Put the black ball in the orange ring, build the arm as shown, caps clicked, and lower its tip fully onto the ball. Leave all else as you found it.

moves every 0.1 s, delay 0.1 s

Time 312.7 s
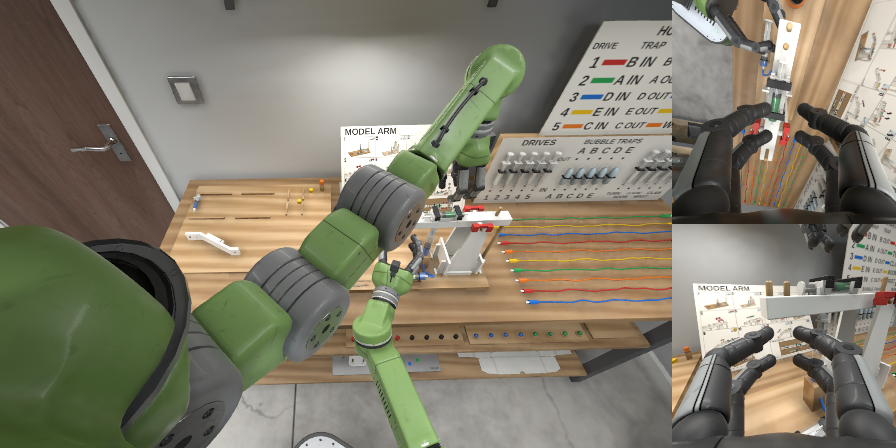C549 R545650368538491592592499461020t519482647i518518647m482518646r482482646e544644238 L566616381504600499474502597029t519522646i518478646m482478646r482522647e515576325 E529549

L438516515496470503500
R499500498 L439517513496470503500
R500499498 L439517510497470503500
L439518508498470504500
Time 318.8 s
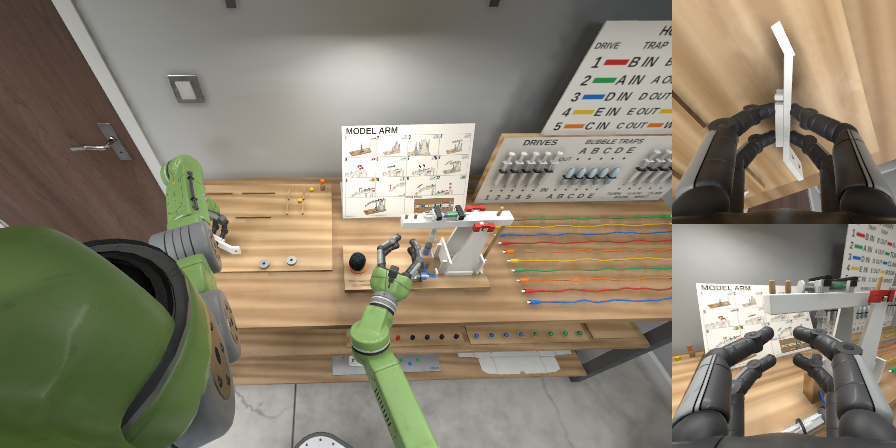C549 R544650365539491592592500461021t519481647i518518647m482519646r482482646e546644236 L407681396500600500452500413010t518511645i518485645m482486645r482512645e438606326 E529549

R486498496508509529500i500508500m500508500
R485498495508509530500
R486497494508509530500
R487496494508510530500
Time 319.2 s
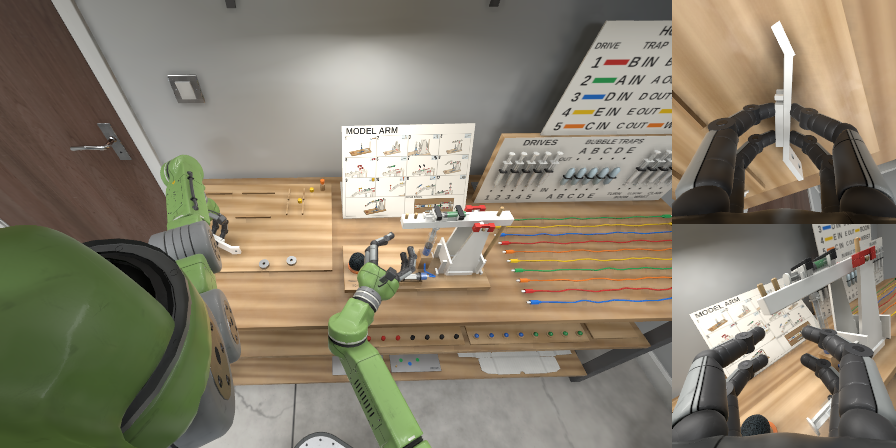C549 R539650364551499586579540453041t519472647i518528647m482528646r482472647e541643241 L407681396500600500452500413010t518511645i518485645m482486645r482512645e438606326 E529549

R488493495508510529500
R489491496508510529500
R490488497508511529500
R491485498508512529500
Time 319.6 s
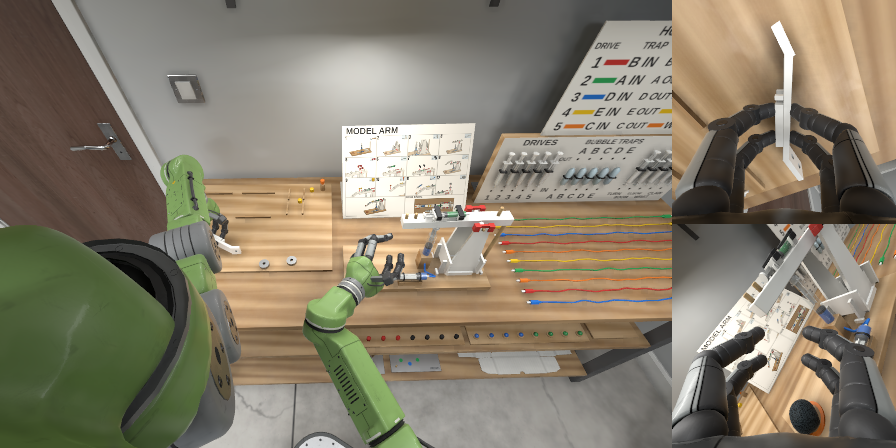C549 R534648362560514578546574451041t519471647i518529647m482529646r482471647e536640246 L407681396500600500452500413010t518511645i518485645m482486645r482512645e439606326 E529549

R494482499509512529500
R497479500509512529500 L501496498
R499474502508512529500 L502481498
R501471503508512528500 L506466499502499501500
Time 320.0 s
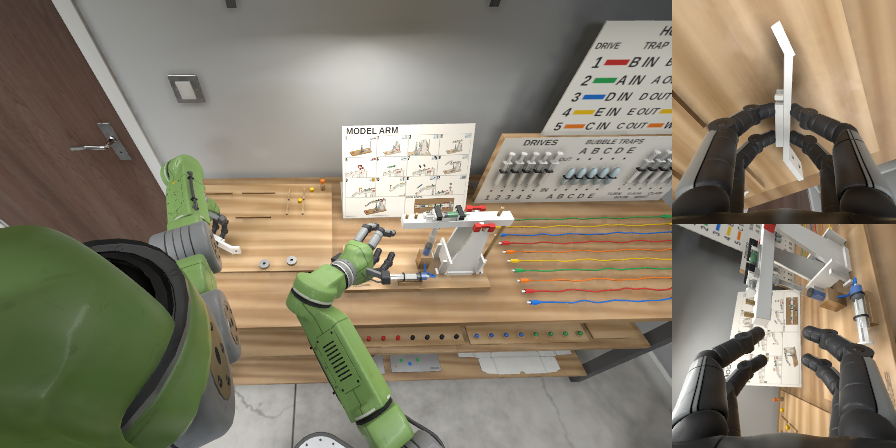C549 R531642361563532571500591458041t519471647i518529647m482529646r482471647e531635252 L408681396500600500452500413010t518511645i518485645m482486645r482512645e439606326 E529549

R503466505508513528500 L520458499506496505500e519507484
R505463506508513528500e494480526 L536456497510493509500e531515472
R507460508508514529500e496478529 L547457496514491511500e537515467
R509458509508514528500e497474532 L551458497515490512500e536514468
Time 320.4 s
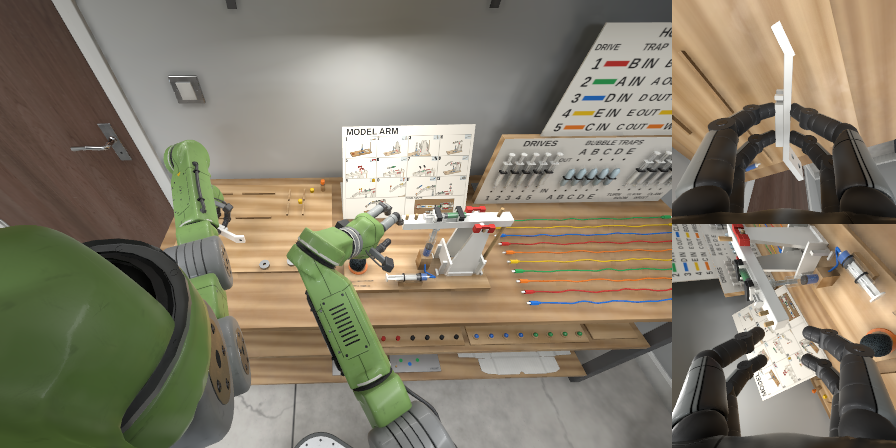C549 R532629364558550564455586474041t519471647i518529647m482529646r482471647e529628261 L416665396492599509456504410010t518511645i518485645m482486645r482512645e447609318 E529549

R509453511507514528500 L551458498516491511500
R509452512506514528500 L551460498517491510500
R510449512506515528500 L550460498517491510500
R510447512506516528500 L551459499518491510500
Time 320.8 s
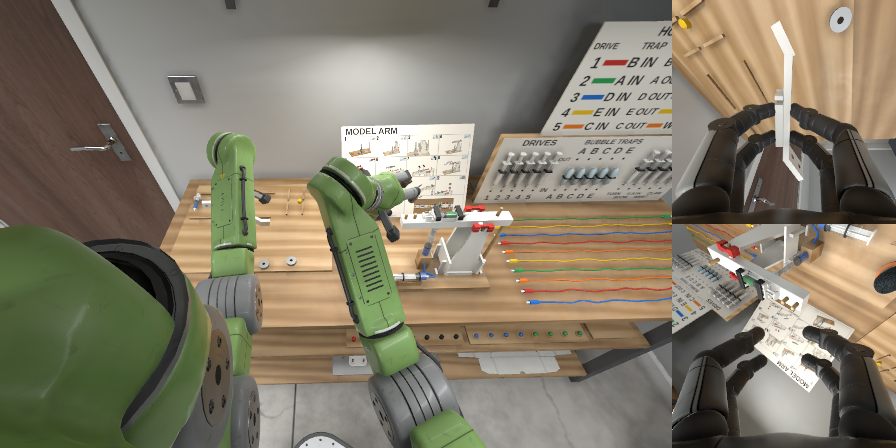C549 R534610369546566559420560496041t519471647i518529647m482529646r482471647e528615275 L436648396473592530467520408010t518511645i518485645m482486645r482512645e461614304 E529549

R510445512506516528500 L551459499518492510500
R511444512505516528500 L551459498519493509500
R510443512505516528500 L551460498519493508500
R509442511505516528500 L551460498520493508500
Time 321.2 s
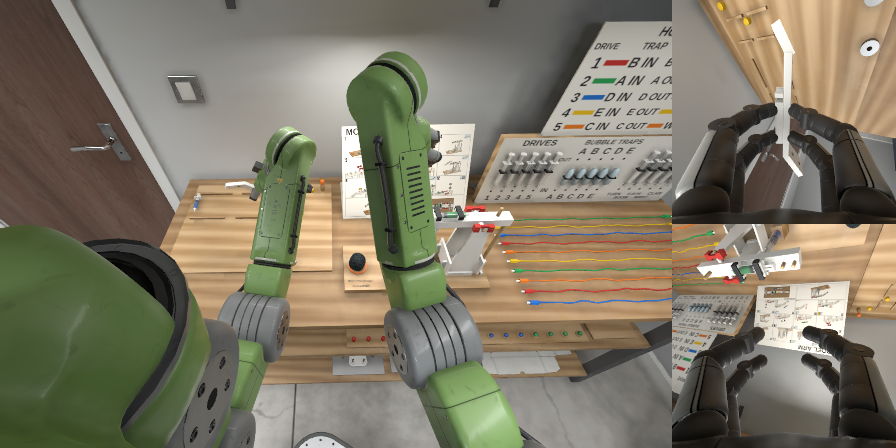C549 R538587375530577556405522521041t519471647i518529647m482529646r482471647e533593287 L457630397456575549473541413010t518511645i518485645m482486645r482512645e472615297 E529549

R507442510504516528500 L550460498520494508500
R506442508503516528500 L550460498520495508500
R505441506502516528500 L550461499521495508500
R505441504502516528500 L550461499521496507500
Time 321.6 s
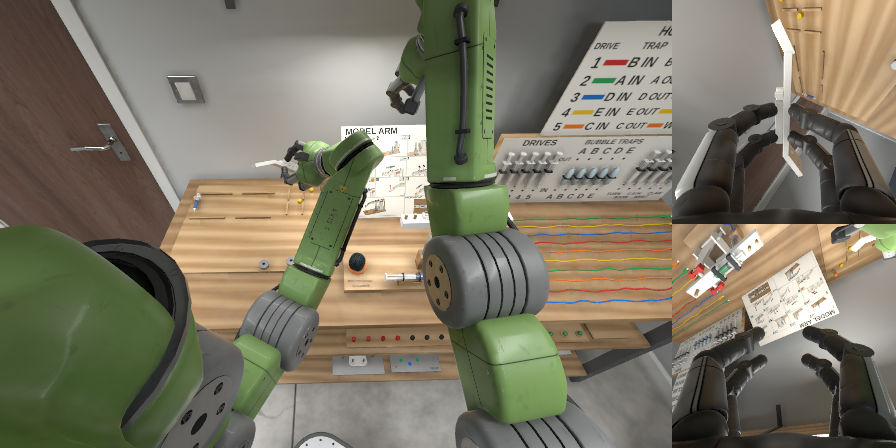C549 R541562380511583554412482545041t519471647i518529647m482529646r482471647e541566293 L478612397443553563475562425010t518511645i518485645m482486645r482512645e482615297 E529549

R504445501501515526500 L550460498521497507500
R502452498501512523500e517454498 L550460498522497507500e517497504
R501469497501508515500e511474499 L550460499522498507500e532491509
R500487498e506490500 L550461500521498507500e533488510
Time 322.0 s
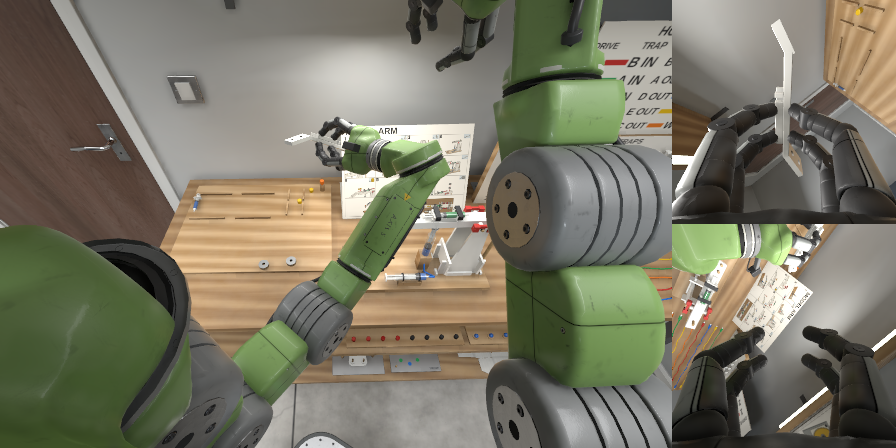C549 R541539382491583554437453562041t519471647i518529647m482529646r482471647e549541291 L500595397435525572471580447010t518511645i518485645m482486645r482512645e495612299 E529549

R499497500500501502500e502498501 L549462500522499507500i499544468m499545467e533486509
L548461500522501507500e531483509
L548461500522502507500e531481510
R500499497 L548461500522502507500e531478511
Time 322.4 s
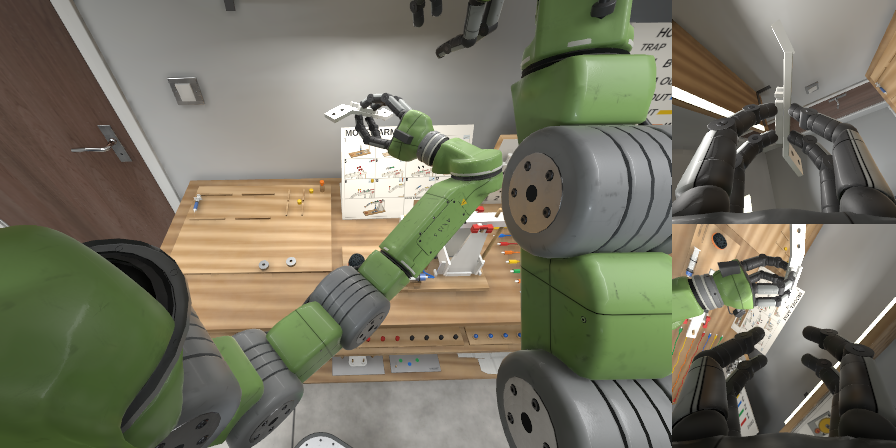C549 R541536382488583555442449564041t519471647i518529647m482529646r482471647e550538291 L521577398432495574464589473010t518511645i518485645m482486645r482512645e509606303 E529549

L548461500521503507500e529473513
L548461500521504507500
L545463501520504507500
L538468501517504507500
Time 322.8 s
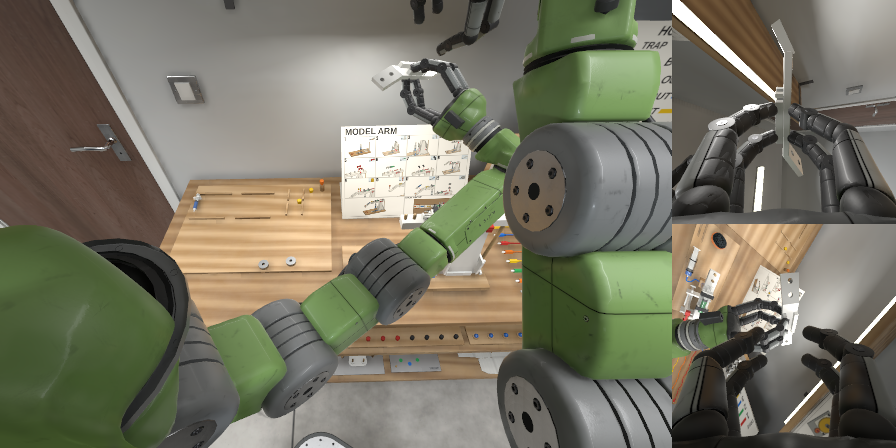C549 R541535382488583555442449564041t519471647i518529647m482529646r482471647e550537291 L542559398436465569455589503010t518511645i518485645m482486645r482512645e522594308 E529549

L523479500510503505500
L509490500504502503500
L501497500
L498498500501501500500
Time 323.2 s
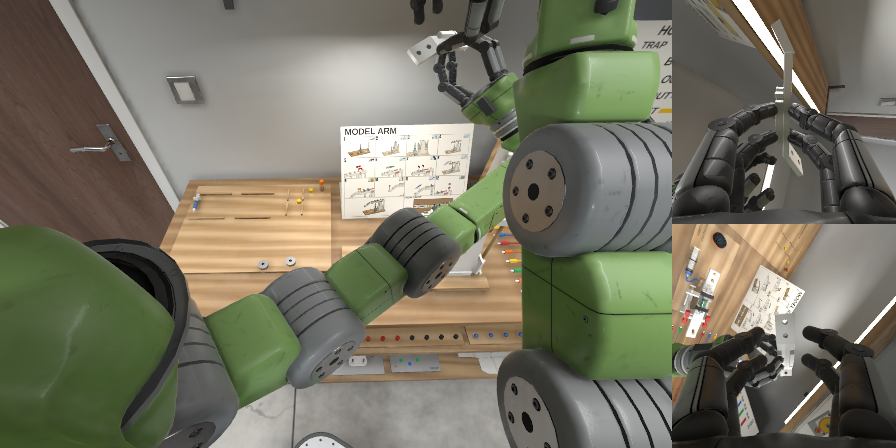C549 R541536382488583555442449564041t519471647i518529647m482529646r482471647e549537291 L554549398442450564449584520010t518511645i518485645m482486645r482512645e528584311 E529549

L498499499
hold
hold
hold
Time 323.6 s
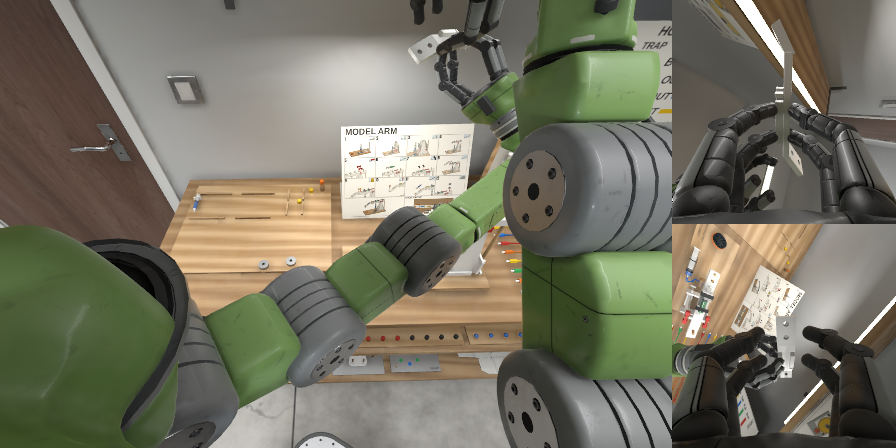C549 R541535382488583555442449564041t519471647i518529647m482529646r482471647e550537291 L554549398442449564449584521010t518511645i518485645m482486645r482512645e528584312 E529549

hold
hold
L497499498
R499499497 L496499497
hold
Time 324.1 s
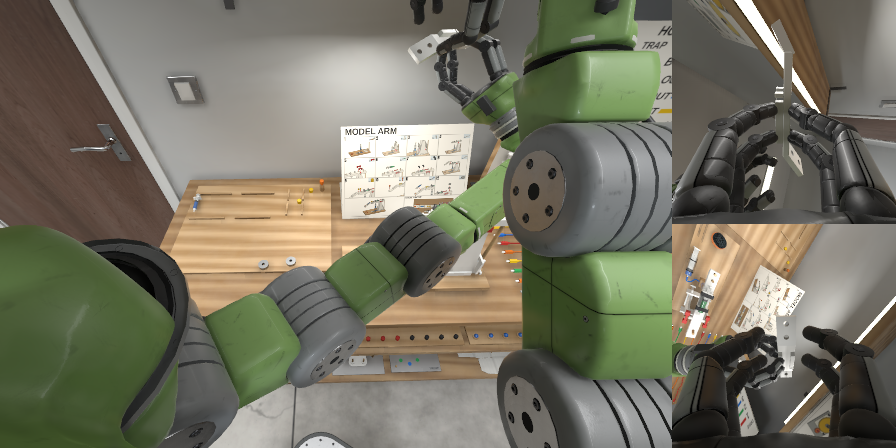C549 R541535382488583555442449564041t519471647i518529647m482529646r482471647e550537291 L554549399442449564449584521010t518511645i518485645m482486645r482512645e528584312 E529549

R499500497
hold
hold
R496510507500501500500
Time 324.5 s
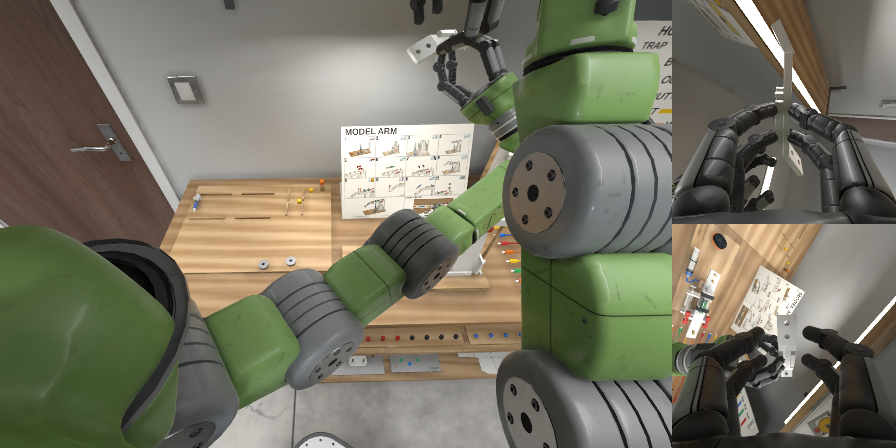C549 R541535381488583555442449564041t519471647i518529647m482529646r482471647e549537291 L554549398442449564449584521010t518511645i518485645m482486645r482512645e528585311 E529549

R493520515500502499500
R493523516 Lt501470481i499544468m499545467r499456468
R495519512
R498511506
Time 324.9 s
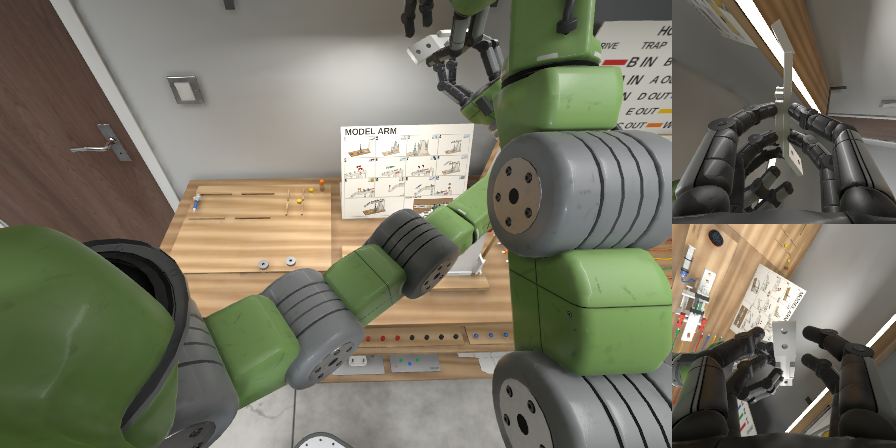C549 R539542387489583555443450565041t519471647i518529647m482529646r482471647e548541294 L554549398442449564449584521010t519511645i518485645m482486645r482512645e528585312 E529549

hold
hold
L499499497
hold
